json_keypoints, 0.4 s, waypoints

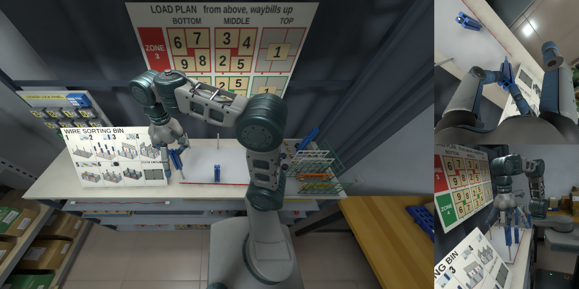R 360 345 1102, 0 0 -100, -4 100 0, 20, tips 0 -20 156, 98 0 156, 0 19 157, -108 0 151. Base. Camera 17 165 1549, 65 1 -76, 2 -100 0
{"arm": {"points": [360.2, 344.6, 1222.1, 361.0, 324.9, 1102.1, 359.5, 364.8, 1102.2], "thumb": [0.0, -19.9, 156.3], "index": [97.7, 0.0, 156.1], "middle": [0.0, 19.0, 156.7], "ring": [-108.4, 0.0, 150.7]}, "base": [0.0, 0.0, 0.000]}

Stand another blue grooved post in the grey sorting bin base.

{"arm": {"points": [359.9, 343.1, 1153.1, 361.0, 330.9, 1033.1, 359.6, 356.0, 1033.1], "thumb": [0.0, -8.8, 150.7], "index": [97.5, 0.0, 156.2], "middle": [0.0, -0.8, 145.9], "ring": [-108.7, 0.0, 150.4]}}
